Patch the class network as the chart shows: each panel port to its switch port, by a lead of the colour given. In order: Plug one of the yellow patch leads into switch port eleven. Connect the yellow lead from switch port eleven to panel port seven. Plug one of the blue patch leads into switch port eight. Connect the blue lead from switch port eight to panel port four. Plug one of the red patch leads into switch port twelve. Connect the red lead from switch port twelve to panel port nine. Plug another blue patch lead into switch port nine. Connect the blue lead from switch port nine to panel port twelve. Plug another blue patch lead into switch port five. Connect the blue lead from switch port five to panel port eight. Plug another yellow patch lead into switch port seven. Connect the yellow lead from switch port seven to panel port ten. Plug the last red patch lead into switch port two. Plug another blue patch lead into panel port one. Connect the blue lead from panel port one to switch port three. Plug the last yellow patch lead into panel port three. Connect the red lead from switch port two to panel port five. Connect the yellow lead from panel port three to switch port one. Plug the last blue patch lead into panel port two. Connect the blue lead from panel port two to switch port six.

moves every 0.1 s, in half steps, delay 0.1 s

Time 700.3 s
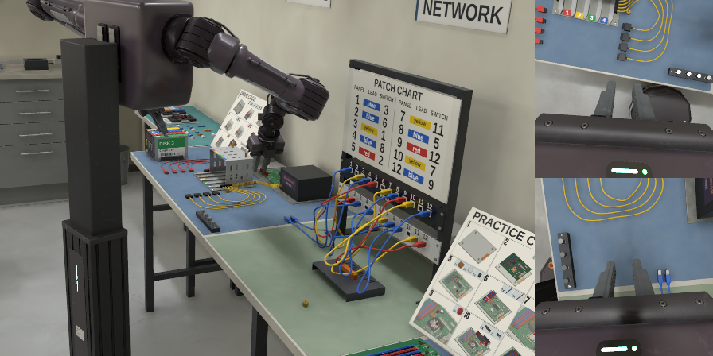C518 R505657748482590539591501541023e528574650 L418634781537591521550500414023e327530769

R571566497506496500500
R569566498504496501500e492508517
R559564497504496501500
R547562496504498501500
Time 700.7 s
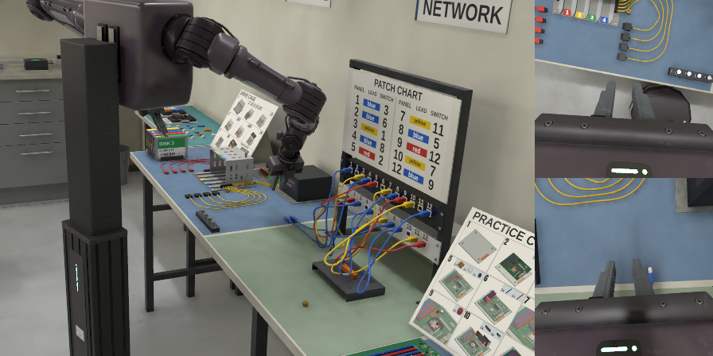C518 R520672748480589541590500544023e526577652 L418634781537591521550500414023e327530769

R529560494
R518554492
R511540491
R507526493
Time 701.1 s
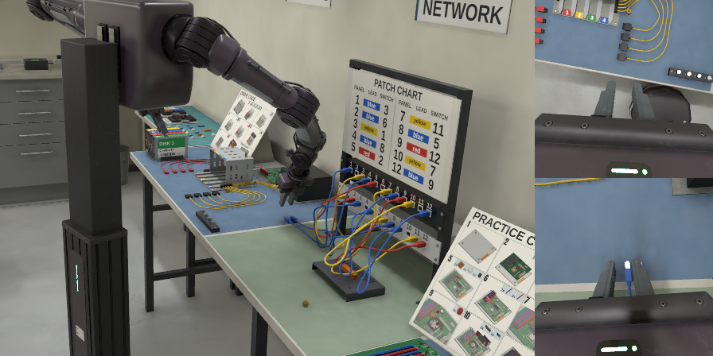C518 R525684747479588542590500544023e523582657 L418634781537591521550500414023e327530769

R504512496
hold
hold
hold
R505512491506500503500
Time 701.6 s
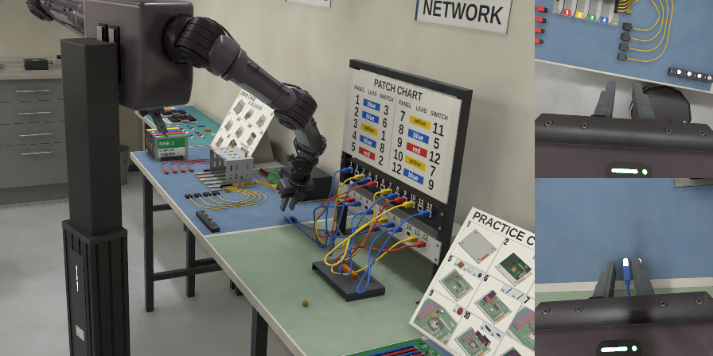C518 R525686747479588542590500544023e522582657 L418634781537591521550500414023e327530769

R511526485513502506500
R509534487512502505500
R507530493507502501500
R501524496504500501500
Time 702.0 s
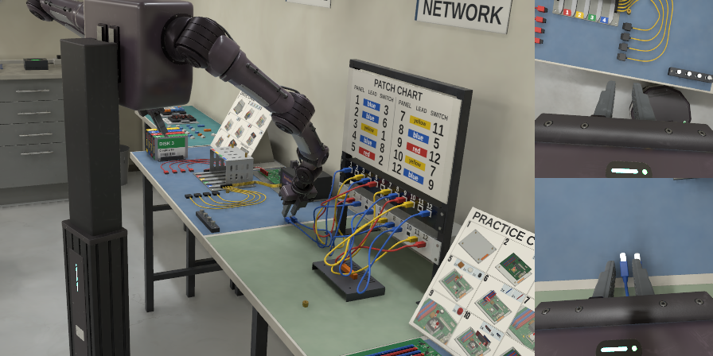C518 R527692745477585548590500543023e519586657 L418634781537591521550500414023e327530769

R498518496
R498520496497500500478
hold
hold
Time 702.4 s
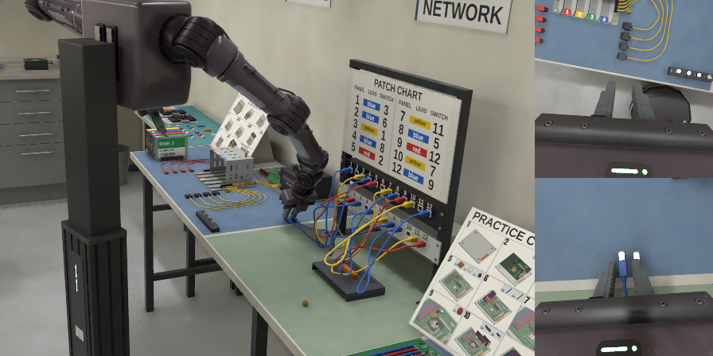C518 R527692745477583550590499543022e519586658 L417634780537590521550500414023e327530770

hold
hold
hold
hold
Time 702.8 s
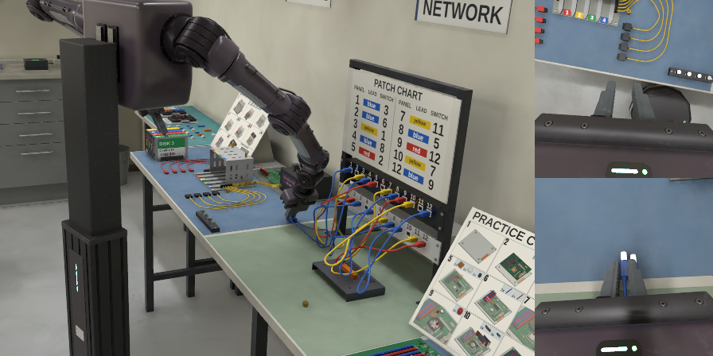C518 R528692746477583551590498543011e519586658 L418634781537591521550500414023e327530769

hold
hold
R482516481491500510500
R469512475487502520500
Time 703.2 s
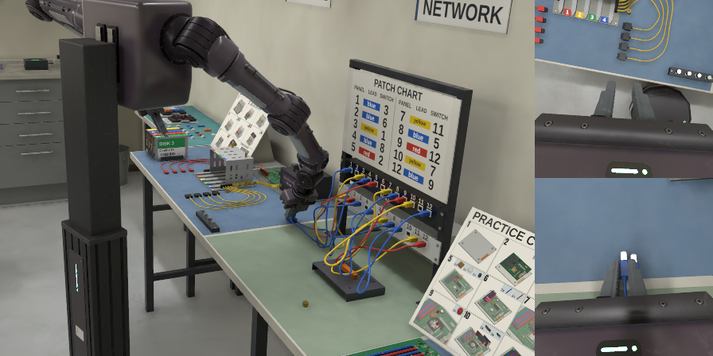C518 R528692746477583551590499543011e519586658 L417634781537591521550500414023e327530769

R460508469484502526500
R458502472483500528500
R452500472484500529500
R453500471486500530500
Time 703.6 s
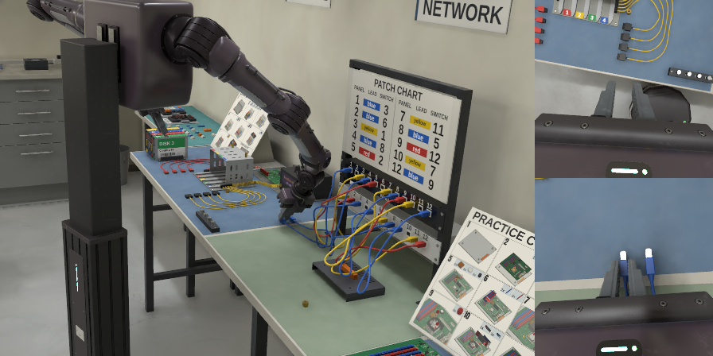C518 R520693742462582542589520541011e518587662 L418634781537591521550500414023e327530769

R455500472487500529500
R459500476487502526500
R471502484490502520500
R481502488494500513500
